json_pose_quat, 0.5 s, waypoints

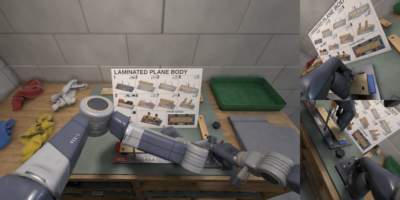R 344 -283 24, 0 0 -100, 89 46 0, 0, tips 18 36 106, 20 54 108, 7 44 64, -9 41 57, -22 41 52. L 420 -91 62, 17 2 -99, -91 -38 -16, 0, tips 21 -44 80, 17 -46 124, 6 -43 74, -10 -41 66, -22 -39 60. Base. Head 0 46. Camera 114 -2 646, 69 0 -72, 0 -100 0
{"right": {"position": [0.344, -0.283, 0.024], "rotation": [0.000, 0.520, 0.854, 0.001], "gripper": 0.000, "thumb": [0.018, 0.036, 0.106], "index": [0.020, 0.054, 0.108], "middle": [0.007, 0.044, 0.064], "ring": [-0.009, 0.041, 0.057], "little": [-0.022, 0.041, 0.052]}, "left": {"position": [0.420, -0.091, 0.062], "rotation": [0.056, -0.827, 0.555, -0.064], "gripper": 0.000, "thumb": [0.021, -0.044, 0.080], "index": [0.017, -0.046, 0.124], "middle": [0.006, -0.043, 0.074], "ring": [-0.010, -0.041, 0.066], "little": [-0.022, -0.039, 0.060]}, "base": [0.000, 0.000, 0.000], "head": [-0.001, 0.802]}

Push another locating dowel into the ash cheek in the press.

{"right": {"position": [0.344, -0.283, 0.047], "thumb": [0.018, 0.041, 0.103], "index": [0.020, 0.049, 0.105], "middle": [0.007, 0.045, 0.063], "ring": [-0.011, 0.042, 0.056], "little": [-0.022, 0.042, 0.051]}, "left": {"position": [0.417, -0.091, 0.061], "rotation": [0.055, -0.826, 0.557, -0.062], "thumb": [0.021, -0.045, 0.081], "index": [0.017, -0.046, 0.123], "middle": [0.007, -0.043, 0.075], "ring": [-0.010, -0.040, 0.066]}}
